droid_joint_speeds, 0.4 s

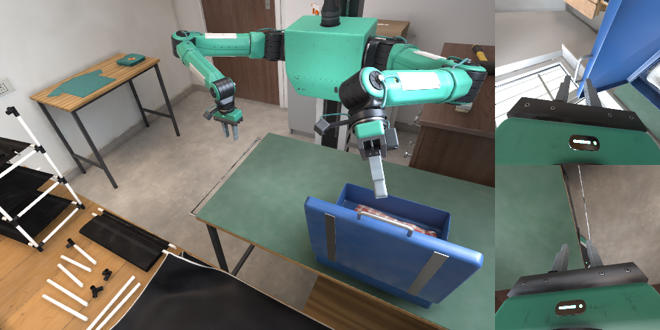R joints 107 51 -110 117 -84 79 -114, 509 -234 912, 0 0 -100, -5 -100 0, 35. L joints 104 36 -85 67 48 -80 -48, 854 379 1179, 69 42 -59, -65 0 -76, 28. Torso joints 558. Base. Camera 1295 409 1610, -61 -45 -65, -51 85 -11

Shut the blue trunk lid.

[0.00, 0.00, 0.00, 0.00, 0.00, 0.00, 0.00, 0.68, -0.02, -0.01, 0.00, -0.07, -0.01, 0.05, -0.03, 0.75, 0.000, 0.000, 0.000, 0.000]
